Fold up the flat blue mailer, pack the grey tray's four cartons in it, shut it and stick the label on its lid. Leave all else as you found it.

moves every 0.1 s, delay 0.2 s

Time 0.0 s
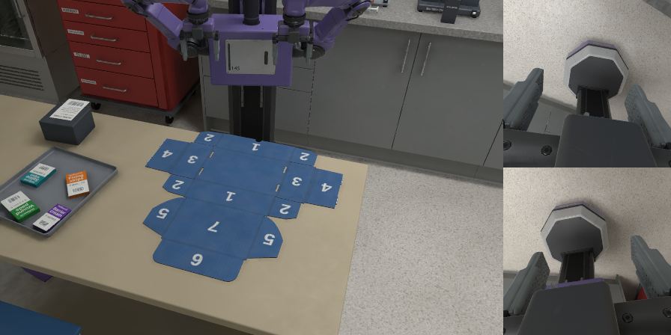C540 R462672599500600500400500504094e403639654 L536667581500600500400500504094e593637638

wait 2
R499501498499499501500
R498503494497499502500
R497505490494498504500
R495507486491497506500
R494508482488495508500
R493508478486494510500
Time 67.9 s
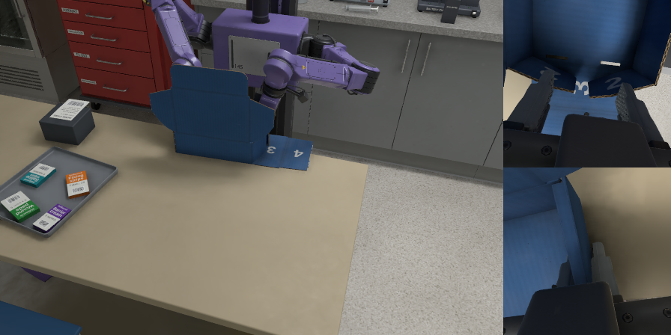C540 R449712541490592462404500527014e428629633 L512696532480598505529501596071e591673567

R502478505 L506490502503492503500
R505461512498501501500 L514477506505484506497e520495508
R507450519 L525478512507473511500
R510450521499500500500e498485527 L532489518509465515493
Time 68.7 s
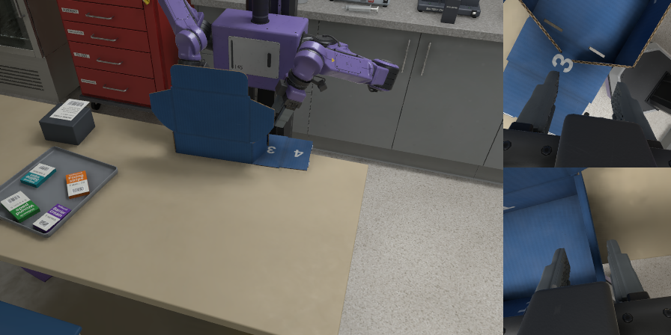C540 R459689547491592463404502528054e430621644 L528691539454589501471484594054e615676579

R553490488504498494500e524506476 L540507516511459517500
R550491489504498494513 L537506514511462516493
R534494492503499496500 L525504510508474511500
L512502505
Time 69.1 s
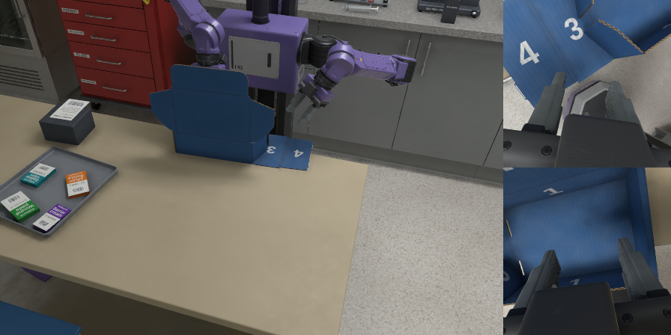C540 R475685543497594467404507526080e438623636 L540693544441579487438466571040e634680600

R502500499 L502501501501497501500
hold
L499500500
hold
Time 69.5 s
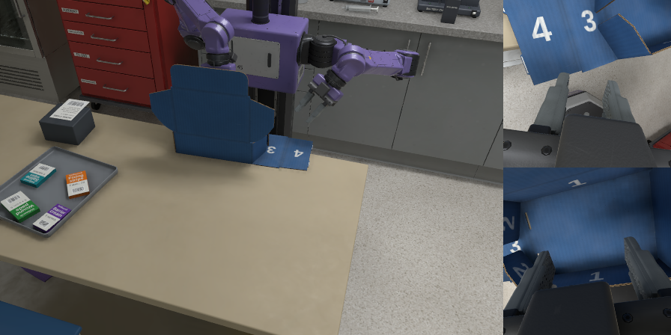C540 R479685542499595468404508526080e441624634 L543694545439577483432460562040e637680606

hold
R513502493500499499500 L504506503508496511500
R527503487501499498503 L509511506516491522492
R539504482501499497500 L514515508523487531500
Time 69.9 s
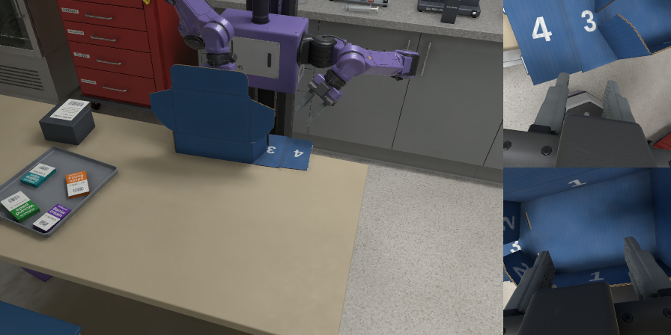C540 R481685541500595468404509526081e441624634 L543695546434574485434453558040e637680607

R543504482501499497503 L516515508524486533490
R541505482501499496500 L515514507524486532500
R539504482501499496504 L513514507523486532492
R539504482501499496500 L508516505522487533500
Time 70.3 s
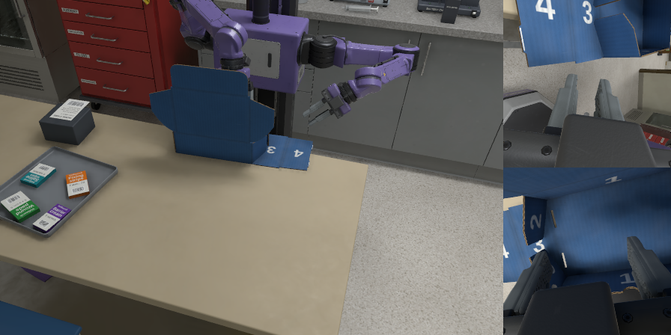C540 R496686535504595470404512525090e451629625 L549700548412546489453416528015e642682623

R539506482501499497503e527528478 L501520504520489535494
R531516486500499498500e516527480 L487525502516493537500
R519527490500499498500e505522484 L475530501513495539500
R507533495e497512491 L468532499511496538500
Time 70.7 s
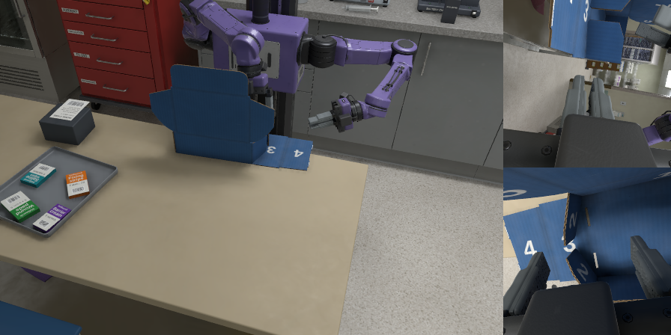C540 R508689529507596472404514524093e461639617 L549706550402512485487401504008e643685631

R501533499e495506495 L468532497510496536492
R498530501 L470526489507495526500
R496527501 L469519479504496515500
R495523501 L470510474502497506500
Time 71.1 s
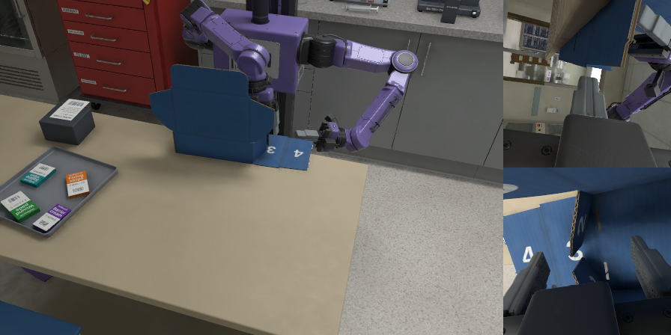C540 R510700528509595471404516523093e460642614 L538717549406471480531405492000e638688611

R496521501 L473504475
R498519501 L482501483
R499519501 L492500491
R496515502
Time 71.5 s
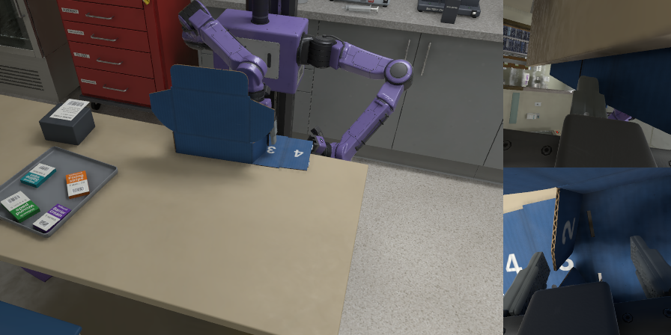C540 R508709528509595471404516523093e458643614 L528720540408467478536407491000e629686594

R492509503500500500480
R488507504 L500500500500500500500
R486507503500500499464
R485507503
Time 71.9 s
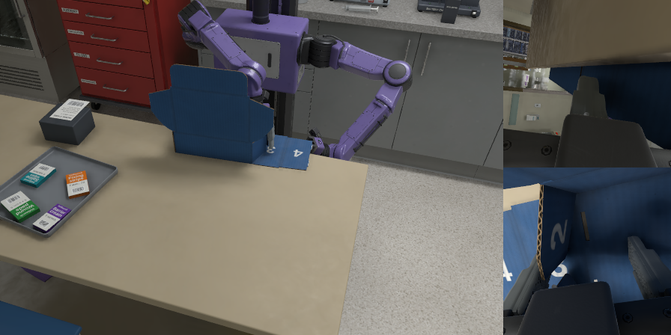C540 R506712529508595471404515523073e457643614 L528720540408467478536407491000e629686593

R487507503501500500480 L500500499
R488507502501500500500
hold
hold
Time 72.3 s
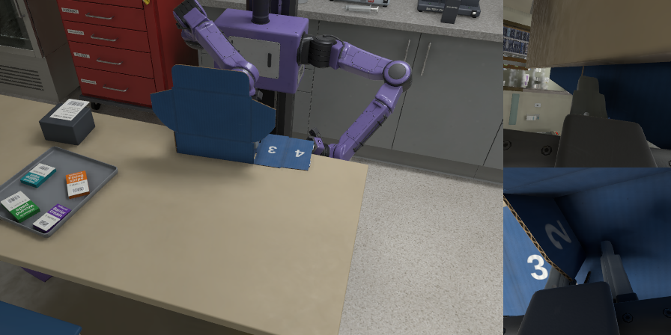C540 R502712530508595471404516523031e453641615 L528720540408466478536407491000e629686593

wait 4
L499501498
hold
hold
hold
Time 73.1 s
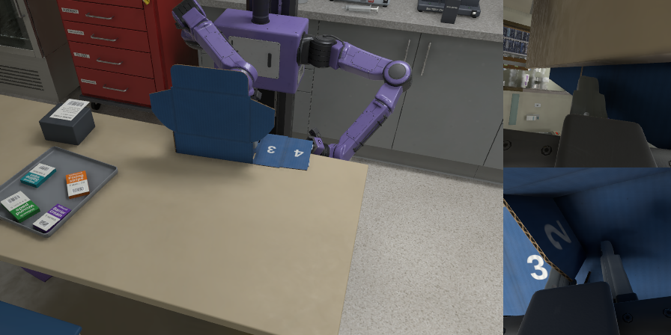C540 R501712530509595471404516523031e453641615 L528720539408466478536407491000e629686593

L500490500498500492500
L500479500496501483500
R497505500 L499473500494501475500
L497476500493500471500
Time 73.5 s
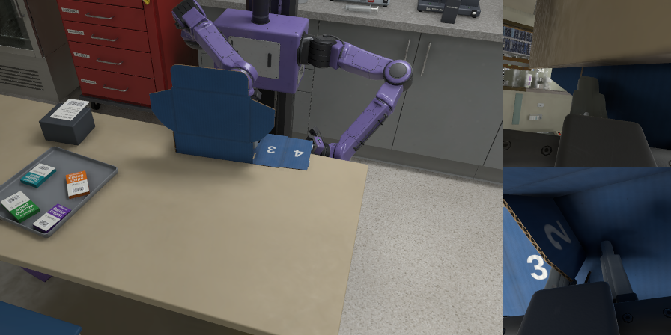C540 R501712530509595471404516523031e453641615 L528716540405477479524403494000e632685597

L495479499493499470500
L494480498492497472500
L491481497492497473500
L488482496492496474500
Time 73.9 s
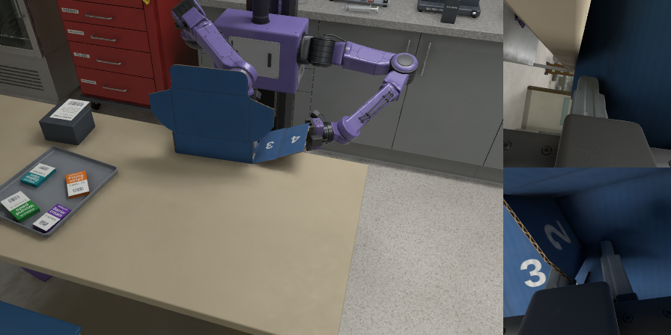C540 R501712530509595471404516523031e453641615 L526709540402507479493400501000e638687609

L484483496493496474500
L480483495493496474500
L480484494493496476500
L486489495495497485500
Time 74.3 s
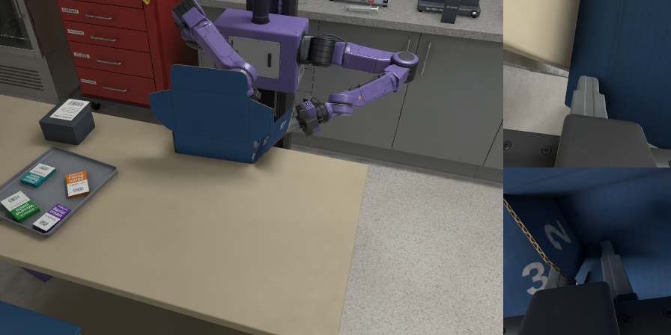C540 R501712530508595471404515523032e453641615 L520702539412539473457410511000e636683606

L497498496499498496500
R501505499 L512508497503500509500
R503504499500500500506 L524513493504500517500
R504504498 L534513485504499516500
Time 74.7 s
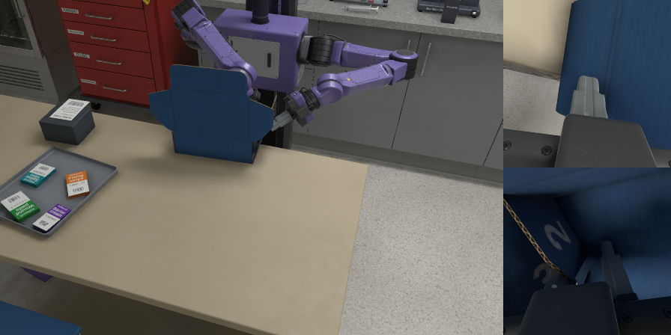C540 R501712530508595471404515523032e453641615 L519700538415543470452413512000e635680602

R503504498500500500505 L537508477502499510510
R504504498 L538504473
R503504498500500499504 L537502471500500500512
R504503498 L537501470
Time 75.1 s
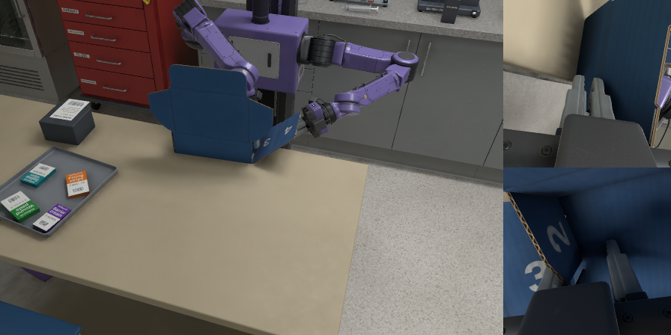C540 R502712530508595471404515524047e454641615 L534704530409531471465407509021e638686609

R504504498500500499505 L533500473500500498509
L521501483
L509501492
hold
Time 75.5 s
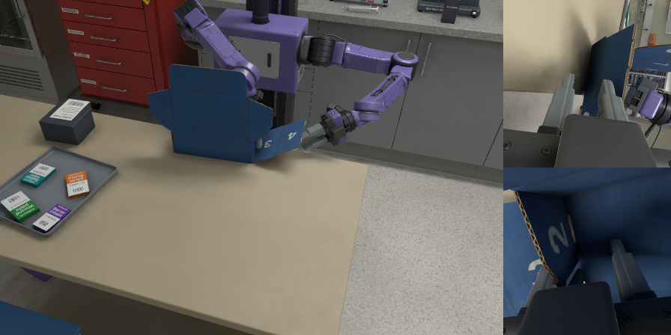C540 R503712530507596471404514524052e455641615 L544704522410532471464407509030e638685609

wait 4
L501501499
hold
hold
L500501499
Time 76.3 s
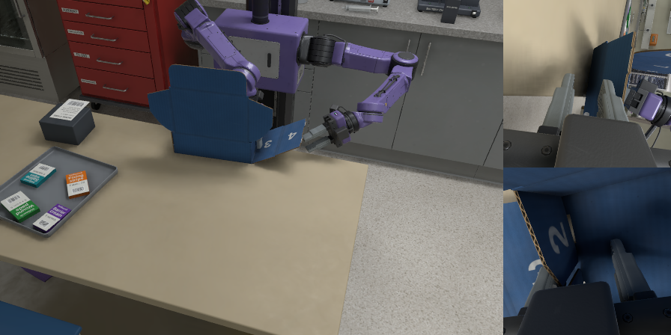C540 R503712530507596471404514524052e455641615 L544704522410533471463407509030e638685609

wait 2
R504478499e497496502 L499501496
R505453500500499499514e498491506 L498501493500500499505
R500431501e499486510 L498501492
R491433505500499500508e497485512 L498500494500500499505
